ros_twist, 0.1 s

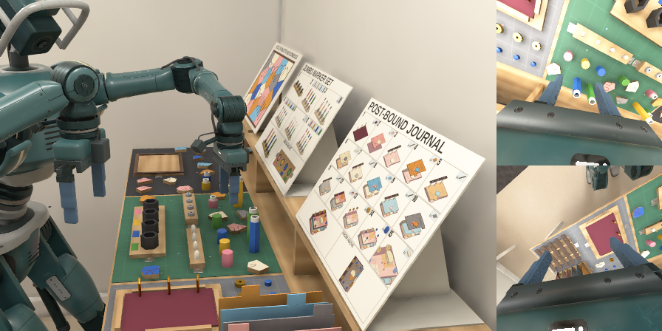R 310 -330 289, 1 0 -100, 0 100 0, 110. L 501 49 172, -1 1 -100, -47 88 1, 60. Base. Camera 691 -1165 652, -11 94 -31, 99 12 2

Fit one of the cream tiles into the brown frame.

right_twist: {linear: {x: 0.000, y: 0.000, z: 0.000}, angular: {x: 0.00, y: 0.00, z: 0.00}}
right_gripper: {position: 0.110}
left_twist: {linear: {x: 0.128, y: -0.092, z: -0.176}, angular: {x: 0.06, y: 0.00, z: 0.57}}
left_gripper: {position: 0.060}
cmd_vel: {linear: {x: 0.000, y: 0.000}, angular: {z: 0.00}}
